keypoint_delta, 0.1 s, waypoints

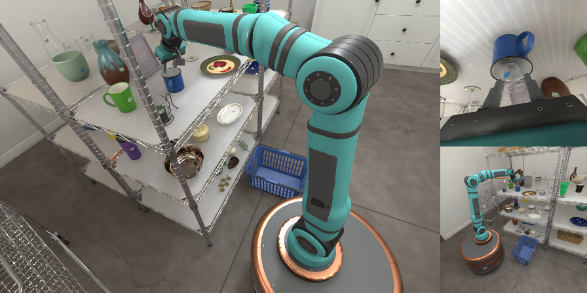R -262 396 859, -37 84 40, -73 0 -68, 45. Camera 1450, -8 73 68, 99 11 0

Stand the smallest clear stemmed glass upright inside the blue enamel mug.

R499500501514501510489501488
